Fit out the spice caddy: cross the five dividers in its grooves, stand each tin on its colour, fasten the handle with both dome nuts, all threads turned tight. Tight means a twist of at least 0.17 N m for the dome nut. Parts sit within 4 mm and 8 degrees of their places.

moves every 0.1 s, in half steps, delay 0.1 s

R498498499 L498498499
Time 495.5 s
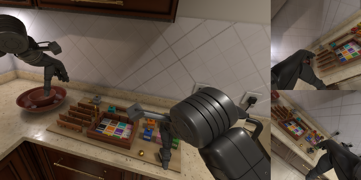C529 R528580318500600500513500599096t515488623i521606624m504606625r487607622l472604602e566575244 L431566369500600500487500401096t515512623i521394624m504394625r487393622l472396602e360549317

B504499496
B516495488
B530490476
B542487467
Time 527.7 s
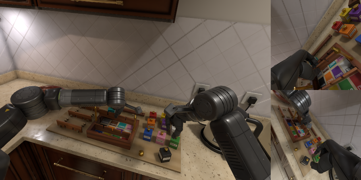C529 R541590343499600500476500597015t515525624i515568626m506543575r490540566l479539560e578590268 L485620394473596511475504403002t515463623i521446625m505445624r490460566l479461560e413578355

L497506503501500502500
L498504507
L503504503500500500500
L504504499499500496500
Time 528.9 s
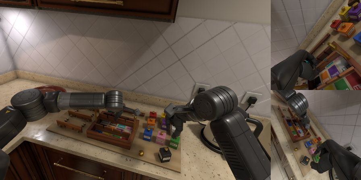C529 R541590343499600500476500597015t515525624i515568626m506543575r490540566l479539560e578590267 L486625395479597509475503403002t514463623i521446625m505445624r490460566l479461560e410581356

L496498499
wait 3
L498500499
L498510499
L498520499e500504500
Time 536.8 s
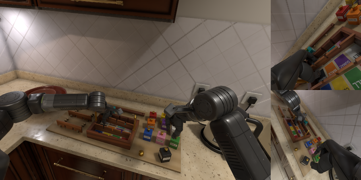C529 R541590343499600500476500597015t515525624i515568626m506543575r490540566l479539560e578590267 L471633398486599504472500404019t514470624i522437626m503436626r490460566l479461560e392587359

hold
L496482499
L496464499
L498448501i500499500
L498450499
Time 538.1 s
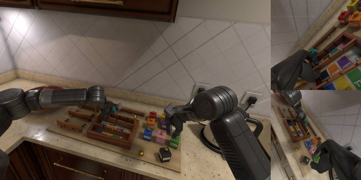C529 R541590343499600500476500597015t515525624i515568626m506543575r490540566l479539560e578590267 L471626398487599503472499404020t514470624i521435625m504435625r490460566l479461560e392583359

Lt501494501i500508500m500508500
Lt501491501m500509500
Li500508500
hold
hold
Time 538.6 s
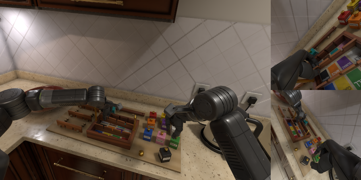C529 R541590343499600500476500597015t515525624i515568626m506543575r490540566l479539560e578590267 L471626398487599503472499404005t515463625i521443625m504443625r490460566l479461560e392583359

Lt500498499i501502500m499502500
Lt500498498i501503500m499503499
Lt500497498
Lt500497497i500504499m500504498
Lt500496498
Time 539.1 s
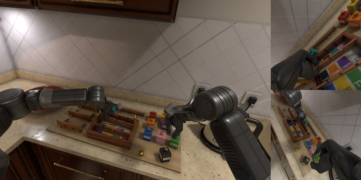C529 R541590343499600500476500597015t515525624i515568626m506543575r490540566l479539560e578590267 L471626398487599503472499404003t514463623i522445626m503445625r490460566l479461560e392583359

Lt500495499i498504498m501503498
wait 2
L498504499
L496508499
L496512499
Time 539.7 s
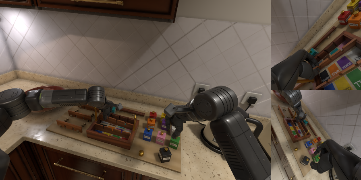C529 R541590343499600500476500597015t515525624i515568626m506543575r490540566l479539560e578590267 L471627398487599504472500404002t514462624i520445625m504445624r490460566l479461560e392584359

L498514499
L497516497
L497514497
L497514497
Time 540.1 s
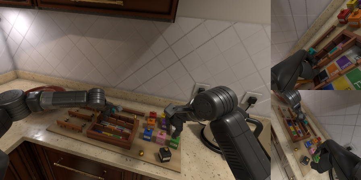C529 R541590343499600500476500597015t515525624i515568626m506543575r490540566l479539560e578590267 L471630399487599503473500404002t514462624i520445625m504445624r490460566l479461560e391585359

L497514497
L497514497
L497512497
L497510497
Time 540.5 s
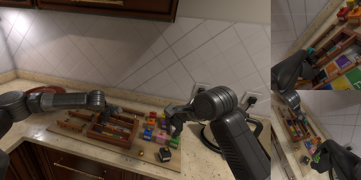C529 R541590343499600500476500597015t515525624i515568626m506543575r490540566l479539560e578590267 L471632399487599504473500404002t514462624i520445625m504445624r490460566l479461560e391587359

hold
hold
hold
Lt499512499i499492500m500491499
Lt498517498m501491499
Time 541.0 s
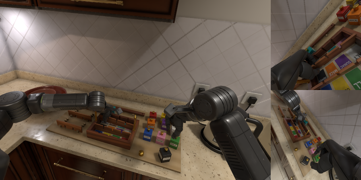C529 R541590343499600500476500597015t515525624i515568626m506543575r490540566l479539560e578590267 L471633399487599504472500404005t514463624i520444625m504444624r490460566l479461560e391587359

Lt499517498i498492500m501491499
Lt499505500i500493500m500493500
Lt500496502i501497500m499497501
Lt500492502i501500500m499499501
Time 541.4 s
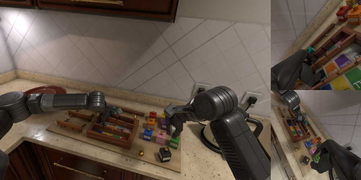C529 R541590343499600500476500597015t515525624i515568626m506543575r490540566l479539560e578590267 L471633399487599503472500404028t512476623i519434625m504433624r490460566l479461560e391587359

Lm500501501
hold
Lm500501500
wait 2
L498482499
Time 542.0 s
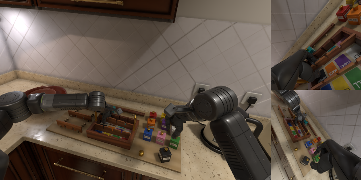C529 R541590343499600500476500597015t515525624i515568626m506543575r490540566l479539560e578590267 L471633399487599503472499404020t513470624i519436625m504434624r490460566l479461560e391587359

L498464499
L498448499
L497450497i501500500
L498470499m500501501
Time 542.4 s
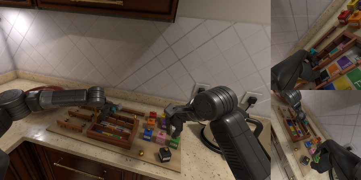C529 R541590343499600500476500597015t515525624i515568626m506543575r490540566l479539560e578590267 L471625398487599503472499404020t513470624i520436625m504434624r490460566l479461560e392583359

L498492501
L498514501
L498520499t501500500e498506501
L498516499e500500500
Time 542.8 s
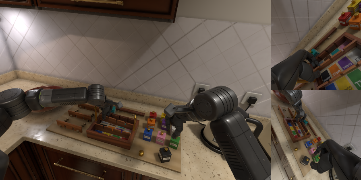C529 R541590343499600500476500597015t515525624i515568626m506543575r490540566l479539560e578590267 L471626398487599503472499404020t513470624i520436625m504435625r490460566l479461560e392584359

Le500498500
Li501500500
hold
hold
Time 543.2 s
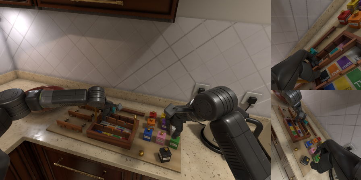C529 R541590343499600500476500597015t515525624i515568626m506543575r490540566l479539560e578590267 L471627399487599503472500404020t513470624i521436625m504435625r490460566l479461560e392584359

Lt500492500i500508500m500509500
hold
Li500508500
Li500503500
Lt501498500
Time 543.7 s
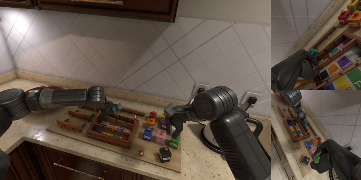C529 R541590343499600500476500597015t515525624i515568626m506543575r490540566l479539560e578590267 L471627399487599503472500404005t514463624i521444625m504444625r490460566l479461560e392584359

Lt501497500
Lt501495499i499502500
Lt501494499
Lt501494498i499503499m500502499
